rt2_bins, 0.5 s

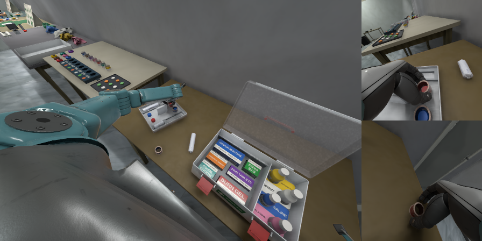R 385 -414 28, 0 0 -100, 63 -78 0, 52, tips 15 13 125, 21 80 125, 4 80 125. L 576 488 34, 40 2 -92, 21 -98 7, 30, tips 15 -25 124, 21 -68 125, 4 -70 125. Base. Camera 130 48 592, 50 39 -77, 62 -79 0

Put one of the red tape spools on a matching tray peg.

0 128 128 123 128 128 128 116 128 128 128 128 128 128 128 128 128 130 127 119 135 152 128 214 128 128 128 128 128 128 128 128 128 128 128 128
